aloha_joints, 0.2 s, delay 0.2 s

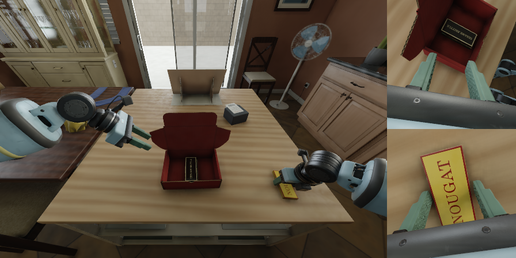R joints 82 72 -77 113 61 -68 51, 460 -392 17, 21 -4 -98, -10 -99 2, 65. L joints 107 56 -75 109 103 -62 -24, 515 166 220, 14 -61 -78, -96 -28 4, 45. Torso joints 389. Base. Head 0 42. Camera 204 0 559, 74 0 -67, 0 -100 0
[1.867, 0.984, -1.314, 1.906, 1.801, -1.085, -0.424, 0.41, 1.440, 1.255, -1.342, 1.965, 1.067, -1.179, 0.889, 0.59, 0.389, 0.000, 0.000, 0.000, 0.001, 0.733]

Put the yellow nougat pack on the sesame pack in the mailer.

[1.851, 0.910, -1.269, 1.572, 2.019, -1.239, -0.957, 0.41, 1.442, 1.257, -1.340, 1.968, 1.068, -1.182, 0.889, 0.53, 0.388, 0.000, 0.000, 0.000, -0.001, 0.734]
